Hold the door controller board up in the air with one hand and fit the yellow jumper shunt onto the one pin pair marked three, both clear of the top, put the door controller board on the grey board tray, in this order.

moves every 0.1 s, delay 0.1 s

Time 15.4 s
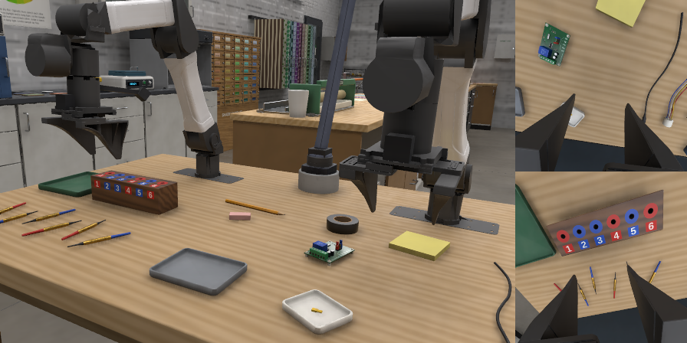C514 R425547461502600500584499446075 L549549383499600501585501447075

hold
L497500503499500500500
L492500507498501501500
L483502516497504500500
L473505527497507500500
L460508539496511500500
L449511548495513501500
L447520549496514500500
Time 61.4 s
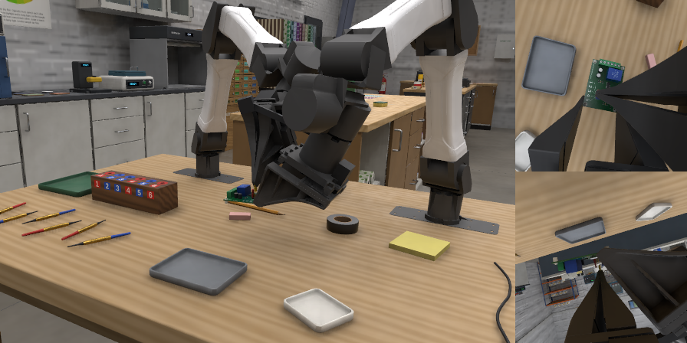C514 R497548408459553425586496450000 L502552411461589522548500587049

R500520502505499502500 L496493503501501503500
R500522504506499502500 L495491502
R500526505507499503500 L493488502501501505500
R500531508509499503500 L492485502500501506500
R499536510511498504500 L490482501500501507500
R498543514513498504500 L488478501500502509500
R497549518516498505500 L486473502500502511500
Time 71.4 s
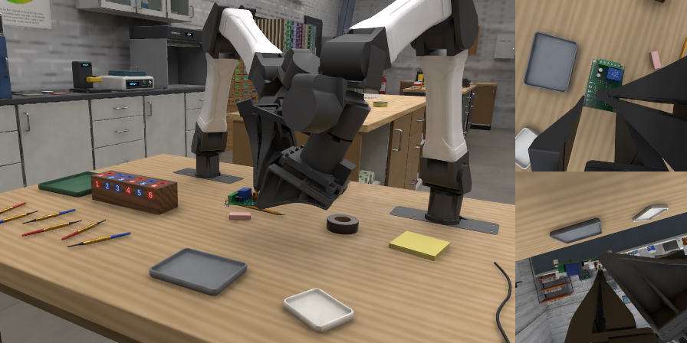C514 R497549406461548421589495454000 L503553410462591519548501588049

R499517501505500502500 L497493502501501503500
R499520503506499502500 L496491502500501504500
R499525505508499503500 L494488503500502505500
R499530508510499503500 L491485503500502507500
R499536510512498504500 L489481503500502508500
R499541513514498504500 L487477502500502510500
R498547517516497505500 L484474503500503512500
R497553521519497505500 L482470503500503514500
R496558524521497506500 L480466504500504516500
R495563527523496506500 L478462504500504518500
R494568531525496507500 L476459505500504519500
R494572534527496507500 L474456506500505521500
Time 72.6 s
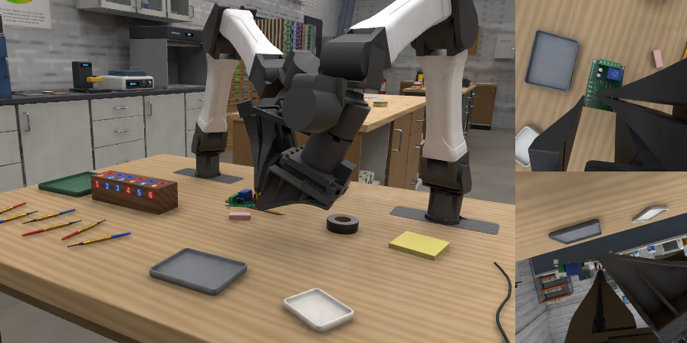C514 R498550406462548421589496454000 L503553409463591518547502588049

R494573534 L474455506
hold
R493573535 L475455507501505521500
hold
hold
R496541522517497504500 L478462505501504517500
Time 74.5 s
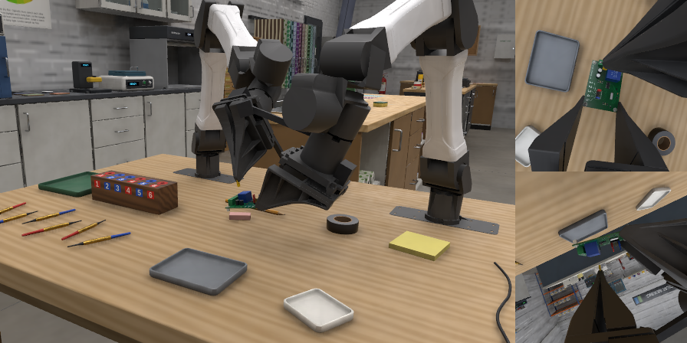C514 R487547411470551419582472451000 L503553409463591518547502588049

R493487505479499464500
R498486501481498470500
hold
hold
R507482495490498489500
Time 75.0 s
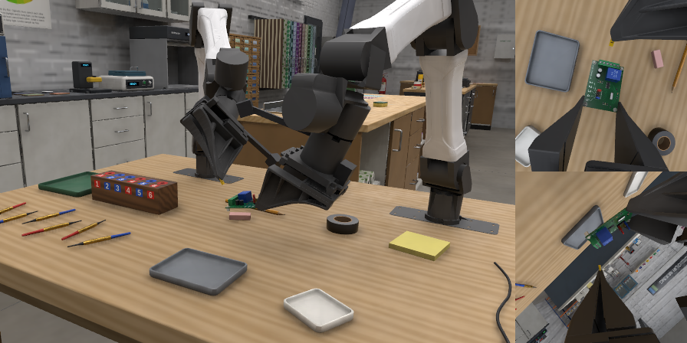C514 R484547414482546413570444456000 L503553409463591518547502588049

hold
hold
R501499499501500503500
R502507498506500510500
R507509495510499516500
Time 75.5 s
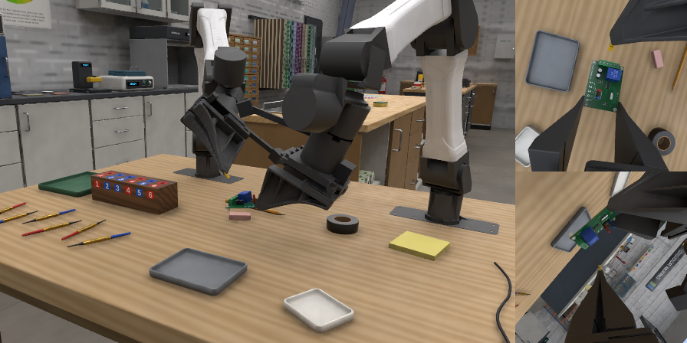C514 R485545413485543411568439459000 L503553409463591518547502588049

R512508491513498522500
R518506488515497526500
R520504489517497529500
R519506492517498531500
R516509494518498531500
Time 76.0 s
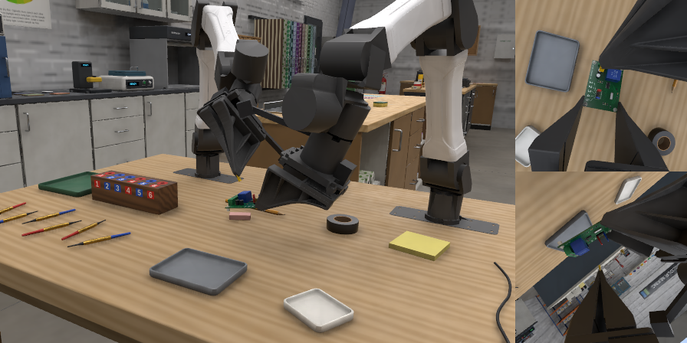C514 R493544407479548415581459457000 L503553409463591518547502588049

R513513497516499528500
R509516499515500524500
R505516500511501519500
R502515499507501514500
R500516500
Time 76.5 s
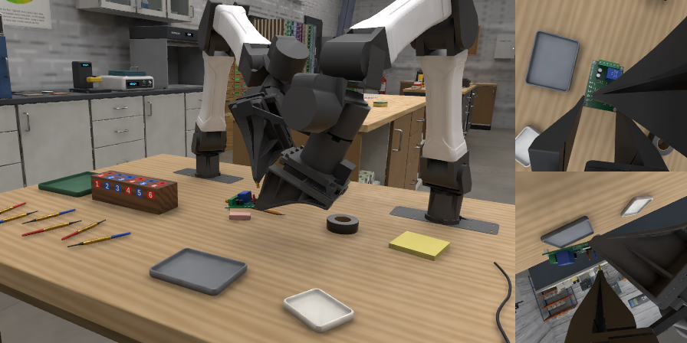C514 R498547405470552420588482455000 L503553409463591518547502588049

R498518502504501507500
R498515501
R498512501502501503500
R499508501
R499505501501500501500
R500504501
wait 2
R495500500500502503500 L493492498499500504500
R490497500500504506500 L489491495497500506500
R489497500 L488490495
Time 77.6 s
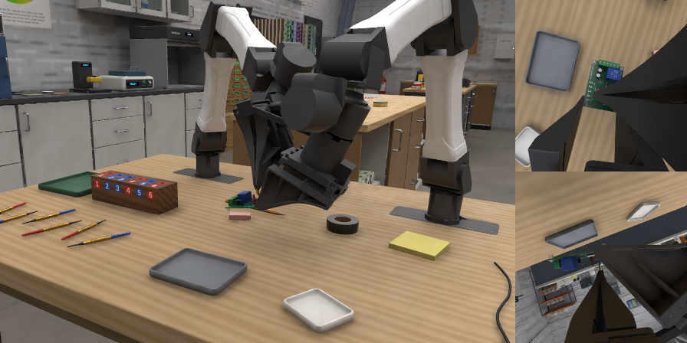C514 R498548405468552421588486454000 L503553409463591518547502588049

R490497500
R493498500500503504500 L491491497
R496500500 L493492499499500504500
R497500499500501502500 L495493500
R498500499
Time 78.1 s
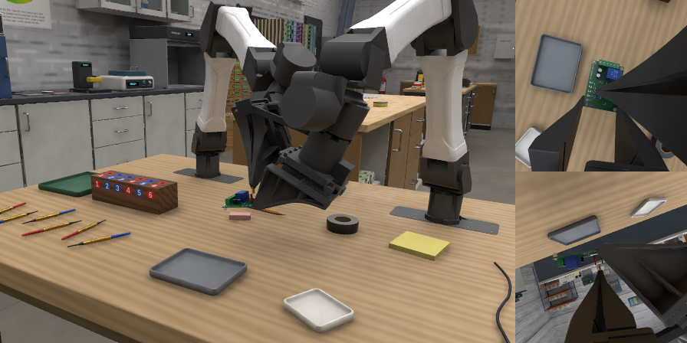C514 R496548405464551422587488452000 L502553408461591516547504588049

hold
hold
R499508499502500502500 L496494501501499502500
R500514499503500502500 L497494501502497501500
R500517500504500502500
R500519500
hold
L498495502501500502500
R501508500
R501504500501500501500
hold
R500503500
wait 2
R501502499500501498500
R502501499499503496500
R503501499498503496500
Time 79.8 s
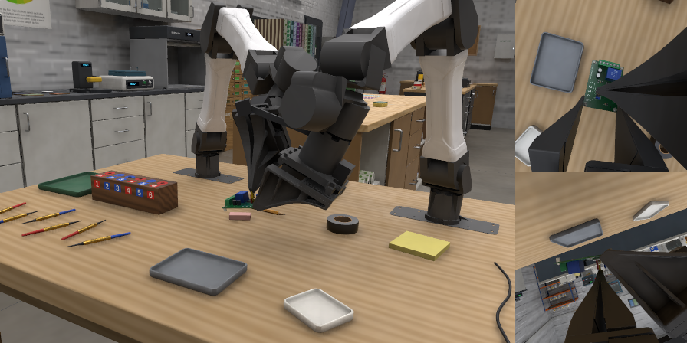C514 R496550405464551422587489452000 L502553408461591516546504589049

hold
hold
R502501499499501498500
R502501499
R502501499500500499500
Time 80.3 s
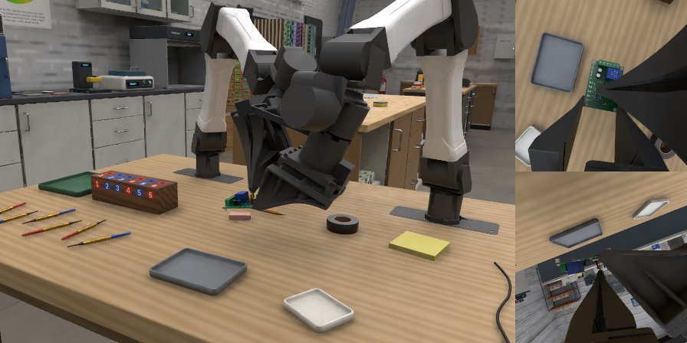C514 R496550405463551423586486450000 L502553408461591516546503589049

hold
hold
R504502499501498498500
R506503500501497498500
hold
hold
R505503500501498499500
R503502499
hold
hold
R501495500499499499500
R501489500498500499500
R500488500
hold
R501492500
R501495500499500500500
hold
R501496500
hold
hold
R501496497498500499500
R502497495497500499500
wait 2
R504499496498499498500
R505502498500498498500
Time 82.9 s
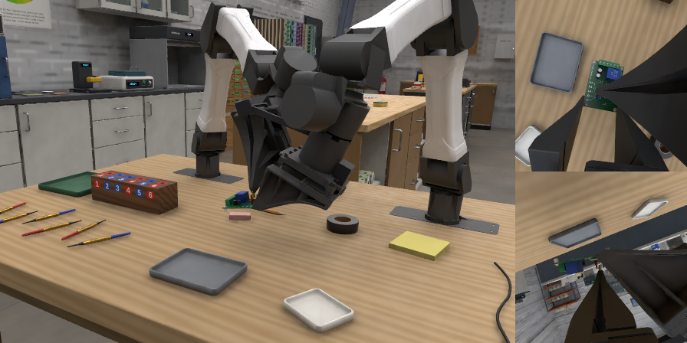C514 R496549405464551422586486451000 L502553408461591516546503589049

R505503499501497498500
hold
R504502500501498499500
R502501500500499500500
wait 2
R500501500501499502500 L497494502501499502500
R499501501502498503500 L497495502502498501500
R498501501502497505500
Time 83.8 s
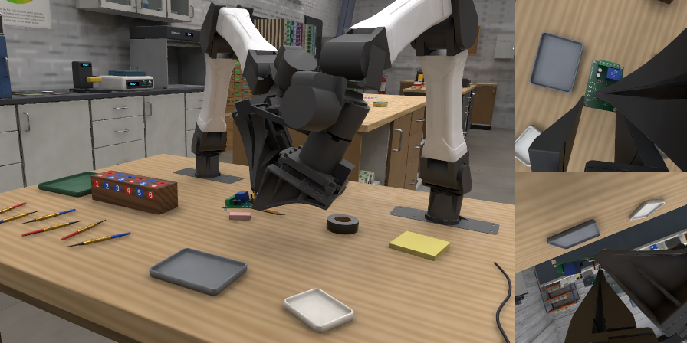C514 R497549405465551422586485452000 L502553408461591517546503589049

R498501501503497505500 L497495501
L498495501502498501500
hold
L498495502
R500501500501499501500 L498495502501500502500
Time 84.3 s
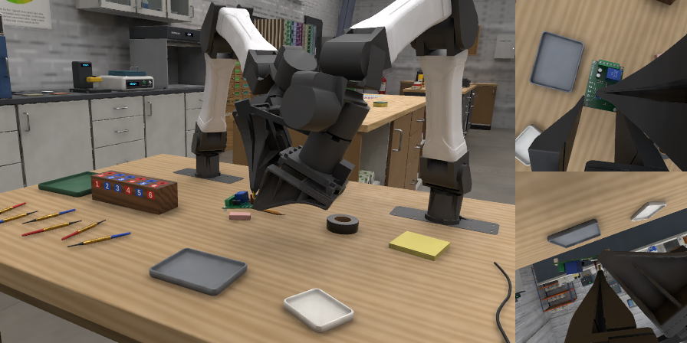C514 R497549405465551422588489453000 L502553408461591517544503590049

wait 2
R500501500501499502500
R499501500
hold
R499503500
R499510501503499502500
R500517501504499502500 L497494503
R500520502505500502500
R500521502 L496493502
R499522503506499502500 L496492502501501503500
R499524504 L495491502501501504500
R499526506508499503500 L493489502501501505500
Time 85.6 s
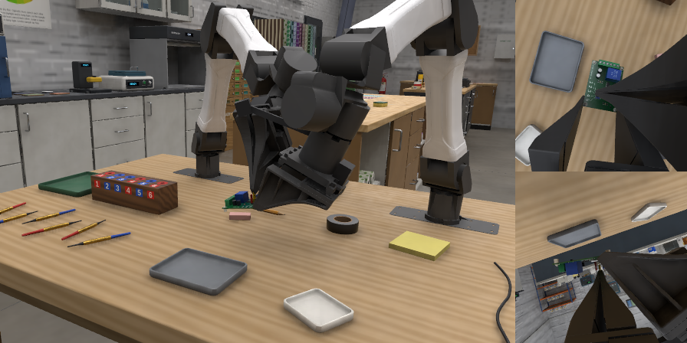C514 R497550405465551422588489454000 L502553408461591516544503590049

R499530508510498503500 L491486502500501506500
R499537511512498504500 L488481502500502508500
R498543515514497504500 L485477501500502511500
R498549519517497504500 L483473501500502513500
R497553522519497505500 L480469502500503514500
L480468502500503515500
R497553523
R497553523519497505500
hold
hold
R498548522518496504500 L480468501499503515500
R499543522517496503500 L480468499498503514500
R500539520515496503500 L482470499497502513500
R500535518514497503500 L484473499498502512500
R500531515512497503500 L486476499498502510500
R499527512510498503500 L488479499498501509500
R499523510509498502500 L490482499498501507500
R499520508508498502500 L491485499498501506500
L492486499
R500520508507498502500
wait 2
R501519508 L491486499499500506500
L491486498500499506500
R502519509508497502500 L490486496499498507500
R503520510509497502500 L489485494
R503521511 L488485494499497507500
hold
L488485494499497507500
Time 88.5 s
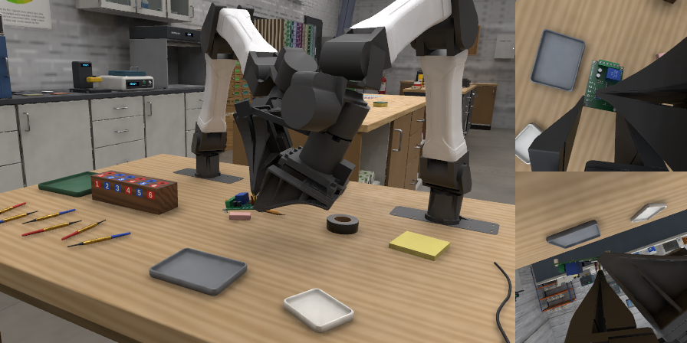C514 R497550405465551421588489454000 L502553407462591516543503590049

hold
hold
L488485495
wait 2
R499517509508498503500 L492488499499500506500
R497515507507499504500 L495490502500501504500
R494514507 L497491503500502503500
R492514508507499505500 L499492505501502503500
hold
R494514508507499505500
R497514508506499504500 L497491503
R499514507506498503500 L496490503500502504500
R500514507
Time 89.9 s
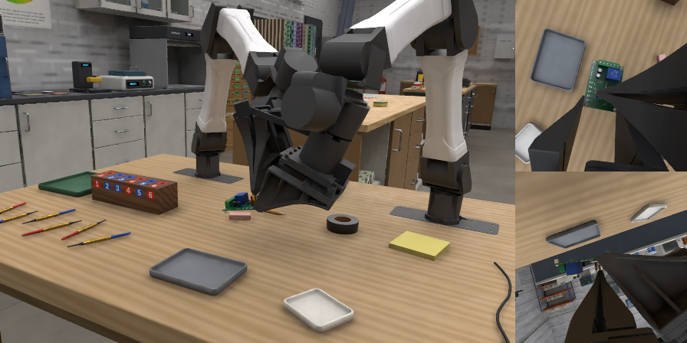C514 R496550404465551422588490454000 L502553408462591516543502590049

L496490502
hold
hold
R496512505505499503500 L497492504501502503500
R494510504505500504500 L499494505501502502500
R492509504505500505500 L500495506501503502500
R492509505 L501495506501503501500
R492509505505500506500
L501495506
R495509505505500504500 L499494505501502502500
R497509505504500503500 L498493503
R498509505
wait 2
R496511505505499503500 L496492502501501503500
R496513505506499504500 L495491502
R496517506 L495490502500500504500
R496520506507499505500 L494489502
R497525508509499505500 L493487502500501505500
R497529510510499505500 L491485501500501506500
R497534512512498505500 L489482501500501508500
R497539515514498505500 L487478502500502510500
R497544518516497505500 L484474502500502512500
R497548521518497505500 L482470502499503514500
R498554524520496505500 L479466503499503516500
R498560528522496505500 L477462503499504518500
R498565531524496505500 L475458503499504520500
R498570534526495505500 L473455503499504521500
R498573535527495505500 L472452503499505522500
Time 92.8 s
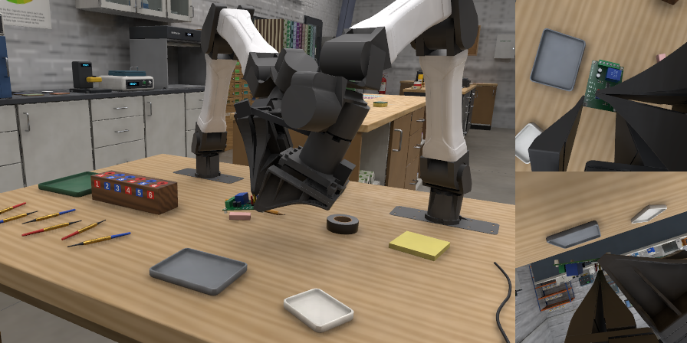C514 R497551404465552422589491455000 L502553408461591516543503590049

R498574537528495506500 L471451503499505523500
R498574537 L471450503
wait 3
R497575538
R498576539
R497578539529495506500
R497579539
R497580540 L471450505
hold
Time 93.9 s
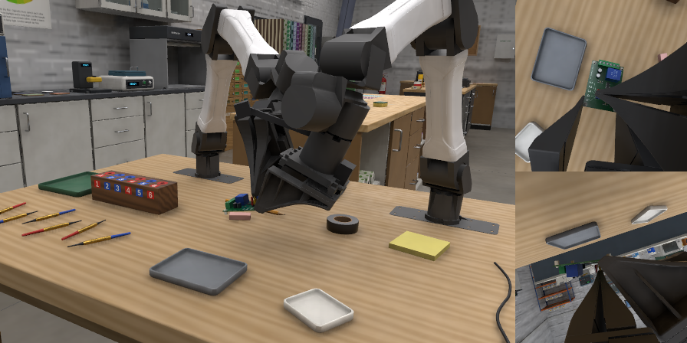C514 R498552404465552422589491455000 L502553407462591515542503590049

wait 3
R499564534525494504500 L472452505499505522500
R501552528520494501500 L473455504499505521500
R501549526519493500500 L473455503499504520500
R501548526518493498500
R502548527518492497500
hold
R504549528518491496500
R504549528518491496500
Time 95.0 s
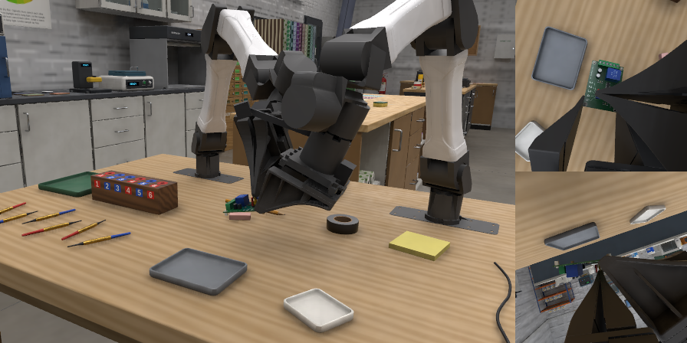C514 R497552404467552421589488456000 L502553407462591514542503591049

hold
R504547528517492497500
hold
R504548528518493499500
R503553529520493501500 L473455503
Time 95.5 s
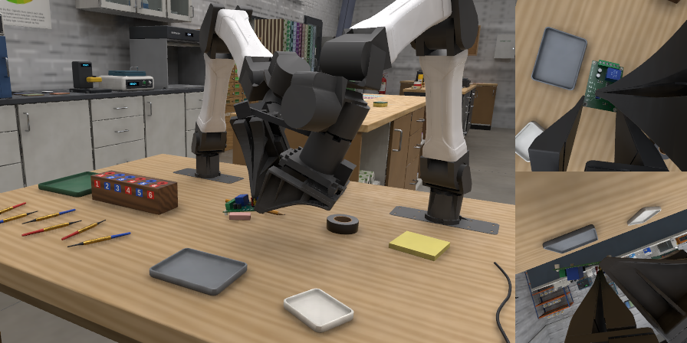C514 R497552404471552420589484458000 L502553407462591515542503591049

R503559531522494502500 L472454504498505521500
R502564533524494503500 L471452504498505522500
R502569534525494504500 L471450504
R501572536526494504500
R500575537527494504500
R500500500500500500500 L500500500500500500500
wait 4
R501500501
R500492499498500500500 L500498502501500500500
R500484497496500499500 L501499503
R499478495494501499500 L503502503501500498500
R499474495493501498500 L505504503
R500473494 L506504503501500497500
R500476495 L505503502
R501487498497500500500 L501500502501500500500
R501498501500499500500 L498496502501501502500
R501501502501499501500 L497495502
R501501502
R501501502
hold
R500501502501499500510
R500500501501499500506
hold
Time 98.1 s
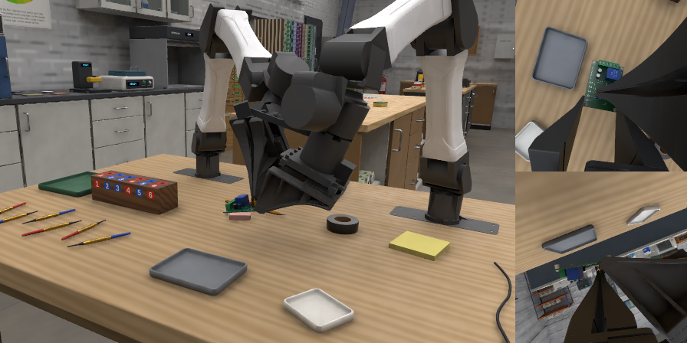C514 R497552404471551419589484458003 L503554407463592514542503591049

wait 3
R501492501500499500500
R502485501499499500500
R502480503
R501476504498500500500
R501470507
R500465508497501500500
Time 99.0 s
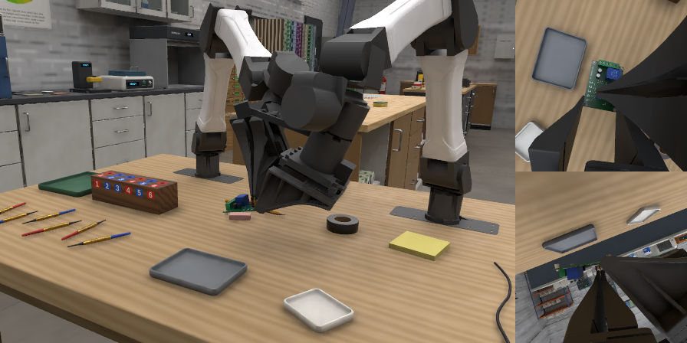C514 R497551404471552419589484458002 L502553407462591515542502591049

R501464508
R501465506497502499500 L498496500
hold
R501477502
hold
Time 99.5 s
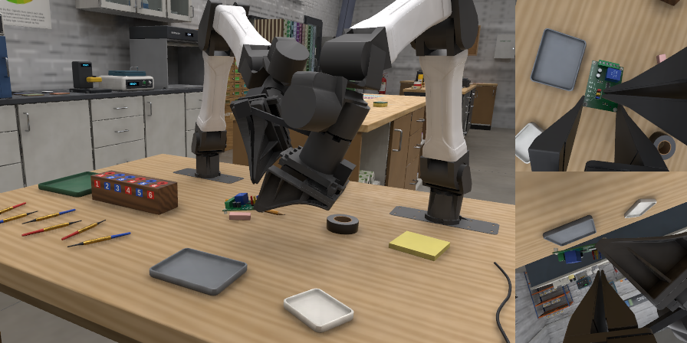C514 R497545406471551419589484458002 L502553407462591516542502591049

hold
R498483503499500498500
R496479504501499496508
R490472510504499494500 L494497498501502502500
R484464516508499492510 L490498496503504503500
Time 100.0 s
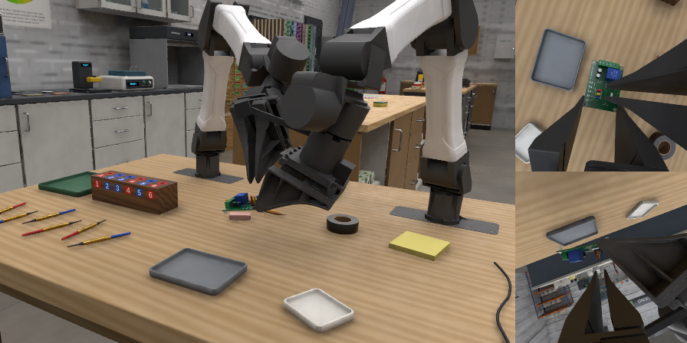C514 R496546407471554421589485457010 L502553407462591516542502591049

R477457524512499489500 L485499491503505504500
R469454533515499488510 L479501486504505504500
R463459541518498488500 L474504481505505504500
R460468549521497488510 L472506477506503504500
R459477555524496486500 L470507474506502505500
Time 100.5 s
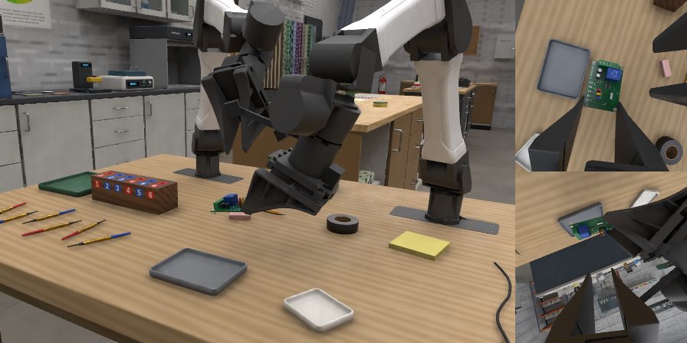C514 R486533413476564427587482455040 L496554403460590519545501589049

R459484559525496484500 L469509473506502505500
R462486558523496483500 L470513474506503505500
R467486555520496483500 L470517474506503506500
R476485547516496485500 L471520475504504507500
R486484537511496488500 L473521476502504508500
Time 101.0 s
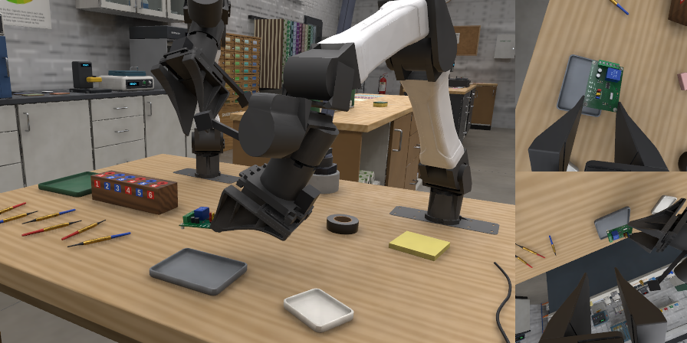C514 R470530428486582444583479449040 L486558394456587523547501588049

R494486526507496491500 L478519480
L482514485501503507500
L486507488
R503489507500497497500
hold
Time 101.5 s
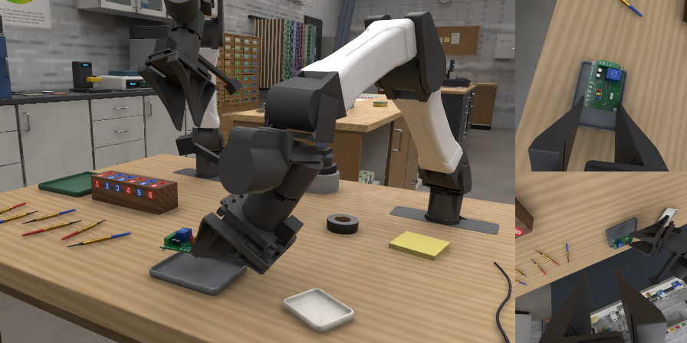C514 R469530434493587451583478449040 L481564390454585525548500587049

hold
L498498496498501504508
L501499498497501503500
L504504497496500503500
L507511497495500503500
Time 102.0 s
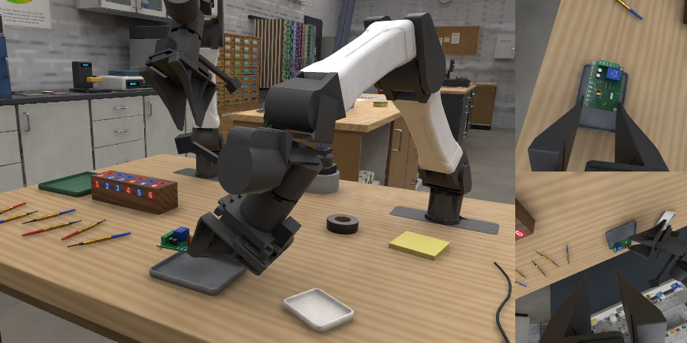C514 R469530434494587451583477449040 L481564389452584524549502587050

L508520498496500502500
L506523495496500502500
L502520492495500502500
L500517491
L500515493
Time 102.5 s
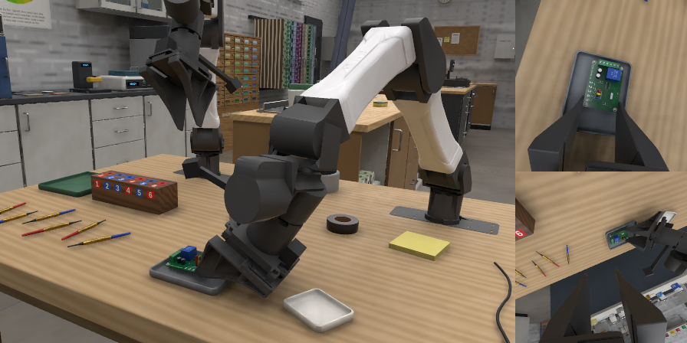C514 R469530434494587451583477449040 L483571390453585524549502587050

L502516495
hold
hold
hold
L505513497499500498510
hold
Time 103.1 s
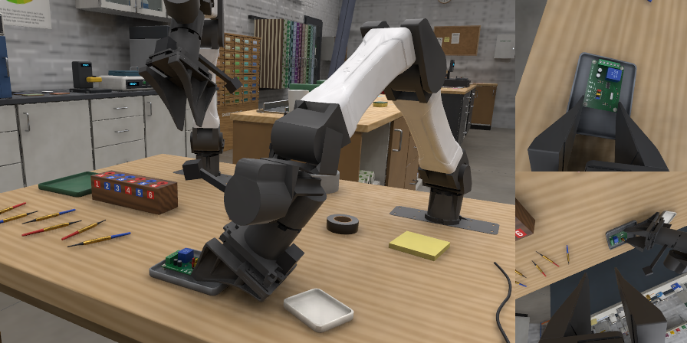C514 R469529434494587451583477449040 L482572390451584523549504587050

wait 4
L504503497499500499500
L502485497498500501500
L501471497498500502510
L501462497
L503450497
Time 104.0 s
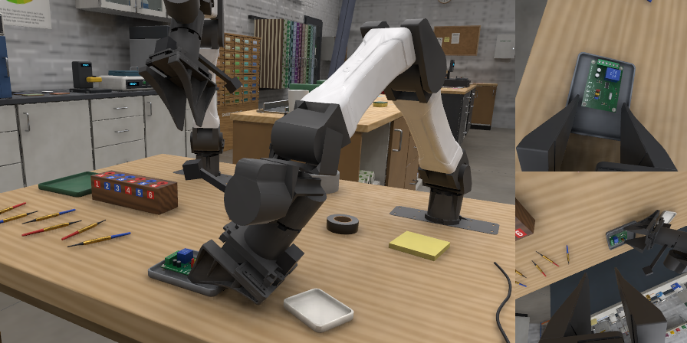C514 R469529434494587451583477449040 L482572390451584524549504587070

L503435495498501503500
L504425495498501505500
L506422496
L509428499500501504500
L511440502
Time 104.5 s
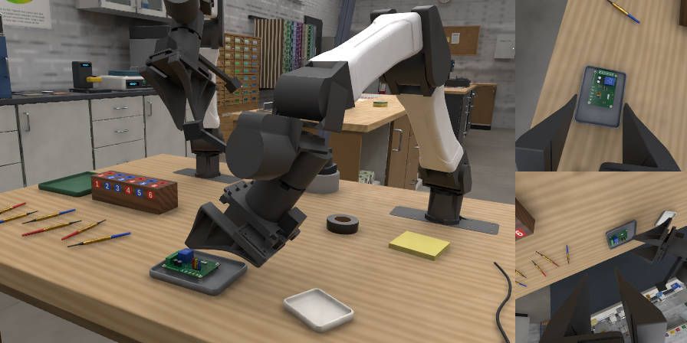C514 R469529434494587451583477449040 L482554388449583522549507587070

L510454504
hold
L508477504
hold
hold
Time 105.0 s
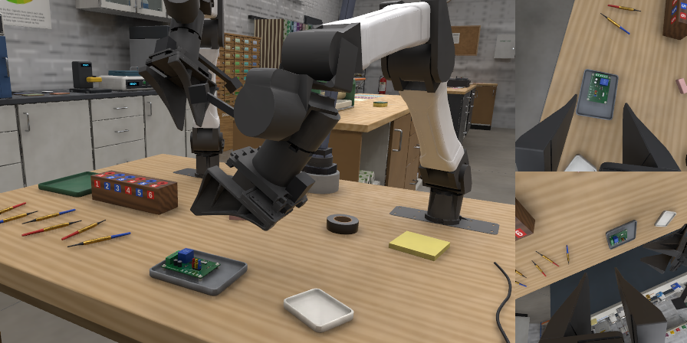C514 R469529434494587451583477449040 L484547389450583524549504587070

hold
hold
hold
hold
hold
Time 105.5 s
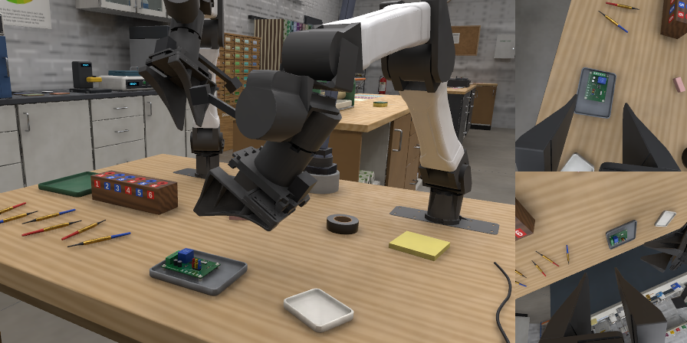C514 R469529434494587451583477449040 L485548389451584525549503587070

L500481498
hold
hold
hold
hold
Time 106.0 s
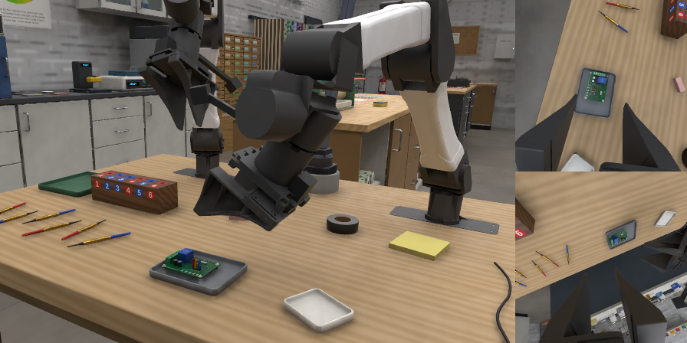C514 R469529434494587451583477449040 L485547389451584525549503587070

done
